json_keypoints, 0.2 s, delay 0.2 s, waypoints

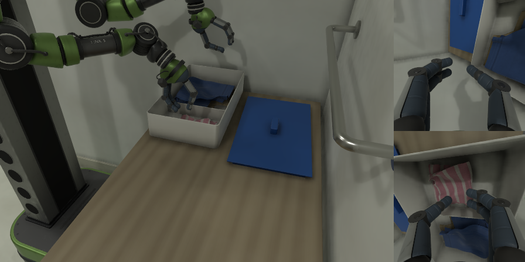R 461 122 88, 21 -2 -98, -98 -2 -21, 27, tips 0 -23 145, 12 21 147, -12 21 146. L 533 358 221, 74 2 -67, -67 -2 -74, 27, tips 0 22 145, 12 -21 146, -12 -22 146. Base. Camera 785 -626 574, -28 76 -58, 94 34 -1
{"right": {"points": [436.0, 124.1, 205.8, 483.8, 122.8, 93.3, 438.3, 121.7, 83.6], "thumb": [0.0, -22.5, 145.5], "index": [11.5, 21.0, 146.7], "middle": [-11.5, 21.3, 146.5]}, "left": {"points": [443.9, 356.0, 301.1, 517.1, 357.6, 203.2, 548.5, 358.6, 237.8], "thumb": [0.0, 22.5, 145.4], "index": [11.5, -20.9, 146.5], "middle": [-11.5, -21.7, 146.5]}, "base": [0.0, 0.0, 0.000]}

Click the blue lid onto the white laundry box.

{"right": {"points": [443.7, 120.9, 229.7, 492.0, 120.0, 117.3, 445.6, 118.9, 107.4], "thumb": [0.0, -22.3, 145.4], "index": [11.5, 20.8, 146.8], "middle": [-11.5, 21.1, 146.5]}, "left": {"points": [444.7, 355.5, 302.3, 517.0, 357.1, 203.8, 548.5, 357.9, 237.8], "thumb": [0.0, 22.2, 145.3], "index": [11.5, -20.7, 147.0], "middle": [-11.5, -21.4, 146.4]}, "base": [0.0, -0.5, 0.000]}
